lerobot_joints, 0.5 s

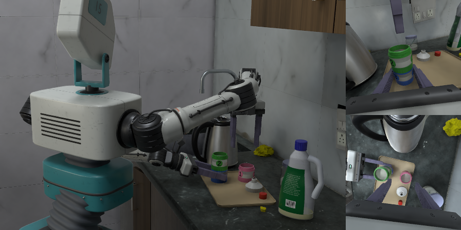R joints 110 33 -109 59 108 -92 -23, 588 -288 152, 0 1 -100, 73 -68 -1, 83. L joints 48 6 -78 88 -2 -35 -126, 533 -220 31, 63 -71 -31, -75 -66 0, 62. Torso joints 345. Base. Camera -936 -980 657, 81 54 -23, 56 -83 1
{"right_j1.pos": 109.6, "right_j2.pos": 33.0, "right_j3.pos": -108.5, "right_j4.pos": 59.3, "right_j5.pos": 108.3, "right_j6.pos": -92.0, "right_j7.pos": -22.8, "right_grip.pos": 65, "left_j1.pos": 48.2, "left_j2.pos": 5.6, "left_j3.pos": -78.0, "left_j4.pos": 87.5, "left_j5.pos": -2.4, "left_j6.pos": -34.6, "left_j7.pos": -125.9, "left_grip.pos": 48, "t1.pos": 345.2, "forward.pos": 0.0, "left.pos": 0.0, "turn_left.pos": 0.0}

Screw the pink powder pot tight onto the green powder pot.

{"right_j1.pos": 102.9, "right_j2.pos": 33.7, "right_j3.pos": -106.9, "right_j4.pos": 58.7, "right_j5.pos": 104.3, "right_j6.pos": -87.6, "right_j7.pos": -61.9, "right_grip.pos": 65, "left_j1.pos": 48.2, "left_j2.pos": 5.6, "left_j3.pos": -78.0, "left_j4.pos": 87.5, "left_j5.pos": -2.4, "left_j6.pos": -34.5, "left_j7.pos": -125.9, "left_grip.pos": 42, "t1.pos": 345.1, "forward.pos": 0.0, "left.pos": 0.0, "turn_left.pos": 0.0}
